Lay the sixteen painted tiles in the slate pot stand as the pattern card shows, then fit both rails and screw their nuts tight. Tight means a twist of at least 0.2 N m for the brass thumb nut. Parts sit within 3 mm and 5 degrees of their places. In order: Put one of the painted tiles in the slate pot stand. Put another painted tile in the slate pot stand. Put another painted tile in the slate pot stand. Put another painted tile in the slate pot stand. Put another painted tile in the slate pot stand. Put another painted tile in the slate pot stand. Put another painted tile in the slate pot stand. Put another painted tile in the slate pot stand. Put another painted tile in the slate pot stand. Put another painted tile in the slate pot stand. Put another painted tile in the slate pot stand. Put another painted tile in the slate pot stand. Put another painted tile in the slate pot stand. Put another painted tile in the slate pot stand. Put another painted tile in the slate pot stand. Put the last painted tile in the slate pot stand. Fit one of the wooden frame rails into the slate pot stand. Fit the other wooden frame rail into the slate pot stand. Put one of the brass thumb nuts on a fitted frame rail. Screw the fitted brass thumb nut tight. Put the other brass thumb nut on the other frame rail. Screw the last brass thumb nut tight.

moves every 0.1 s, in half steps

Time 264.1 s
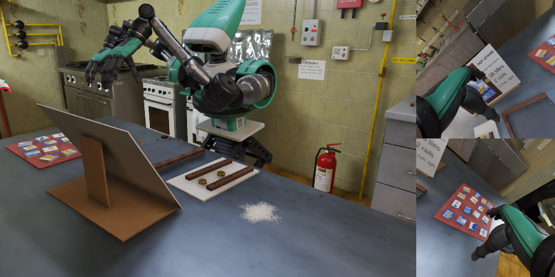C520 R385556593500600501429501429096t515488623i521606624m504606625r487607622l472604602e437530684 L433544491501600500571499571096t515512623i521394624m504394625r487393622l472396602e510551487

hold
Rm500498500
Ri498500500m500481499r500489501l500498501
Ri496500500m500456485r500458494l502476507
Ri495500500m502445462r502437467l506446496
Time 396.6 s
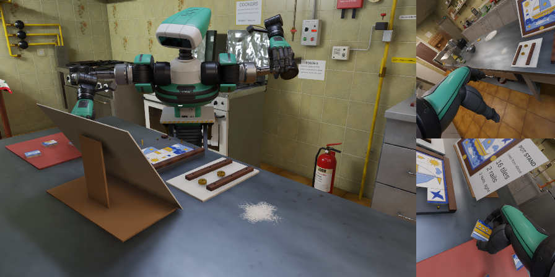C520 R389600528500600499515499401030t515515624i515575625m507544564r490541557l479541552e346557628 L567544558500599485498515599096t515512623i521394624m504394625r487393622l472396602e602552646

R583500505499422498500
R583500505499422498500r499501499l500501499
R583500505499422498500e506486453
R583500505499424498500e512480443 Le498500501
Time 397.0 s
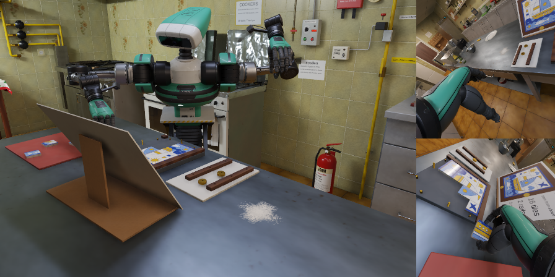C520 R407600529501600499567499426030t515515624i515575625m507545563r490542556l478542551e347555621 L567544558500599485497515599096t515512623i521394624m504394625r487393622l472396602e602552647

R583498505500424500500r500502499
R583502505502422499500
R584500504502422499500
R583500505502424499500
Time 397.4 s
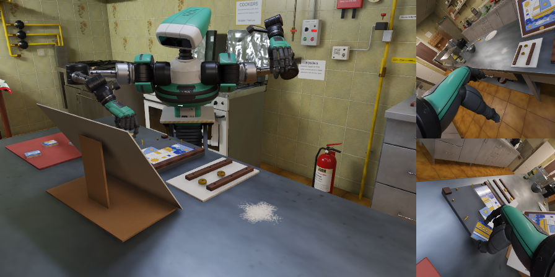C520 R423600531501600500595499468030t515515624i515575625m507545563r490543556l478542551e352552605 L567544558500599485497515599096t515512623i521394624m504394625r487393622l472396602e602552646

R583500505500424500500
R583500505500422500500e558492411
R583500505500422500500e568492412
R583500505500424500500e580498413
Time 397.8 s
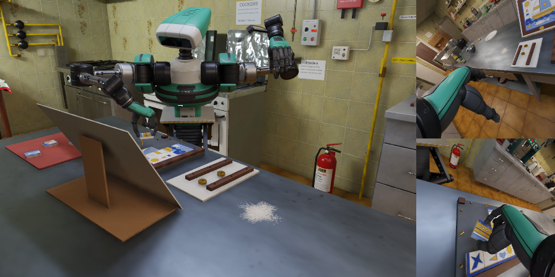C520 R443600532501600501595499532030t515515624i515575625m507545563r490543556l478542551e365550586 L567544558500599485498515599096t515512623i521394624m504394625r487393622l472396602e602552646

R581502506500428500500e585502422
R572506506500434500500e584502433
R552518503500452500500
R531528503500470500500
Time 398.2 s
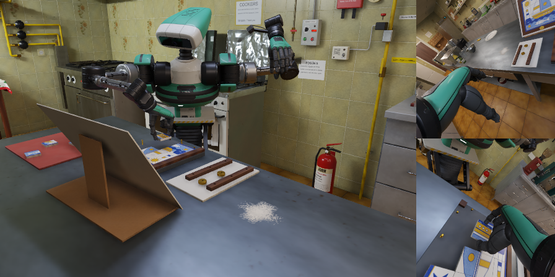C520 R456603533500600502573498568030t515515624i515575625m507545563r490543556l478542551e382551572 L567544558500599485497515599096t515512623i521394624m504394625r487393622l472396602e602552646

R513520502500486500500
hold
hold
hold
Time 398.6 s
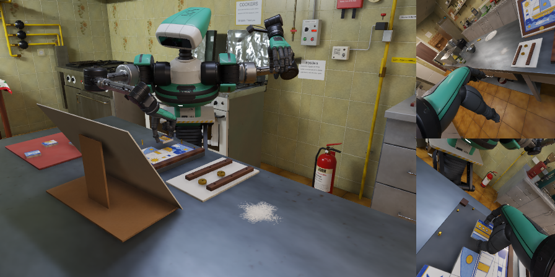C520 R457605534500600502570498571030t515515624i515575625m507545563r490543556l478542551e385553571 L567544558500599485498515599096t515512623i521394624m504394625r487393622l472396602e602552646

hold
R501512502
R500526504500502500500
R500528504
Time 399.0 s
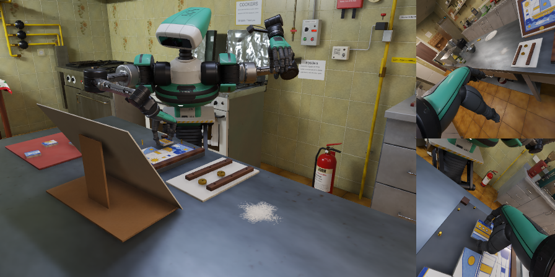C520 R457608534500600502571498570030t515515624i515575625m507545563r490543556l478542551e384554571 L567544558500599485498515599096t515512623i521394624m504394625r487393622l472396602e602552646

R501524502
R504516498
R504510495
hold
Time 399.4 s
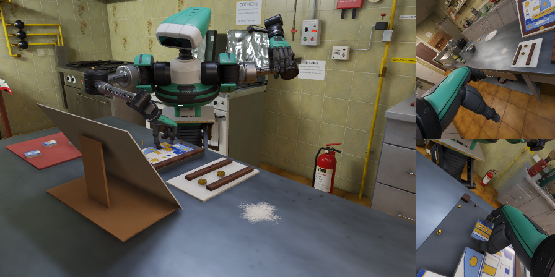C520 R458611534500600502571498570030t515515624i516575625m507545563r490543556l478542551e385556571 L567544558500599485498515599096t515512623i521394624m504394625r487393622l472396602e602552646

hold
hold
R500500500498500501500t500507499i500493499
R499500498496500502500t501500500i500499500
R500496500492500507500t500499500i500501500
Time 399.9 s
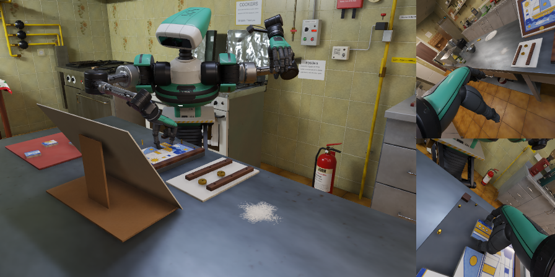C520 R458611533499600501571500571031t515514624i515576625m507545563r490543556l478542551e385556571 L567544558500599485498515599096t515512623i521394624m504394625r487393622l472396602e602552646

R501492502488498511500t500498500i500501500e504476498
R501490502485498515500t500498500i500502500
R498490501485498515500t500497500i500503500
R491494491490500510500t500493500i500509500m500499504r500498504l500499503
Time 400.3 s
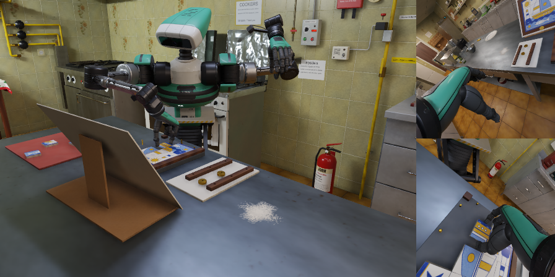C520 R457610533489599490569515571036t515511624i515579625m507545563r490543556l478542551e385551571 L567544558500599485497515599096t515512623i521394624m504394625r487393622l472396602e602552646

R480498481t500495500m500499507
R477500474m500498507r500498507l501498506
R478500476i500502500m500500506r500500504l500499503
R484500484m500500504r500500504l500500503
